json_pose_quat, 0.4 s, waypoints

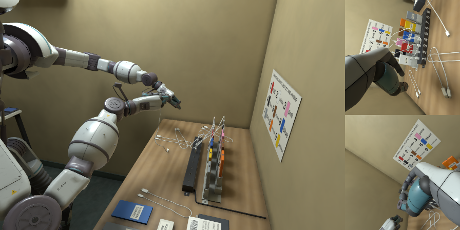R 650 110 385, 44 90 -6, 90 -44 0, 2, tips 24 42 133, 27 73 135, 9 56 78. L 766 396 199, 63 15 -76, -42 89 -17, 10, tips 22 -36 153, 24 -79 154, 9 -54 93. Base. Camera 611 -797 718, 9 89 -44, 100 -10 2
{"right": {"position": [0.650, 0.110, 0.385], "rotation": [0.365, -0.617, -0.384, -0.582], "gripper": 0.002, "thumb": [0.024, 0.042, 0.133], "index": [0.027, 0.073, 0.135], "middle": [0.009, 0.056, 0.078]}, "left": {"position": [0.766, 0.396, 0.199], "rotation": [0.345, -0.232, 0.910, -0.006], "gripper": 0.010, "thumb": [0.022, -0.036, 0.153], "index": [0.024, -0.079, 0.154], "middle": [0.009, -0.054, 0.093]}, "base": [0.000, 0.000, 0.000]}

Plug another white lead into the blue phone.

{"right": {"position": [0.648, 0.103, 0.446], "rotation": [0.381, -0.586, -0.355, -0.621], "gripper": 0.001, "thumb": [0.025, 0.048, 0.130], "index": [0.028, 0.067, 0.132]}, "left": {"position": [0.739, 0.365, 0.192], "rotation": [0.344, -0.165, 0.924, -0.031], "middle": [0.009, -0.054, 0.092]}}
